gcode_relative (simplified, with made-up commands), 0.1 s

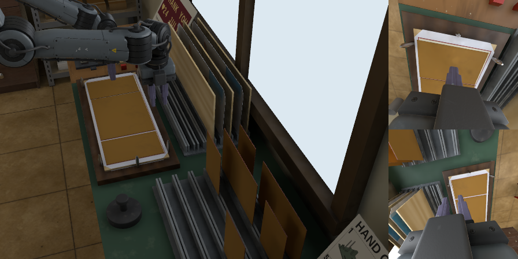R 553 -228 246, 0 0 -100, -100 0 0, 24. L 470 197 80, 0 0 -100, 100 0 0, 0. Base. Camera 336 -1287 1021, 23 74 -64, 96 -29 0

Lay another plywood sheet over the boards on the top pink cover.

T2 G91 G1 X9.7 Y8.0 Z18.0 A0.0 B0.0 C0.0 S15.0
